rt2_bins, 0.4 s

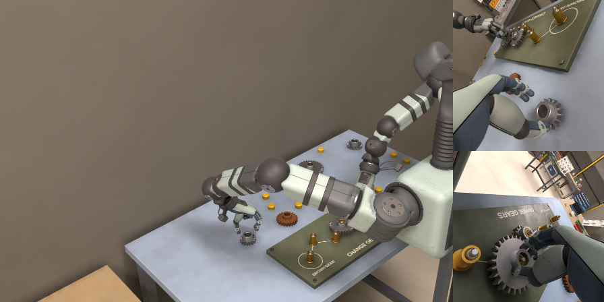R 329 -47 57, 1 3 -100, -31 95 3, 24, tips 13 21 104, 21 57 105, 5 57 105, -9 36 47. L 515 300 51, 0 0 -100, 38 93 0, 45, tips 13 -10 104, 20 -68 105, 6 -69 105, -8 -34 55. Base. Camera -586 1197 1209, 68 -52 -52, -63 -77 -6

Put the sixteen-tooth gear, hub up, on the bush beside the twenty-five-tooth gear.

0 129 128 121 128 128 128 229 128 128 128 128 128 128 128 128 128 128 128 128 128 128 128 128 128 128 110 128 128 128 128 128 128 128 128 128 128 128 128 128 128 128
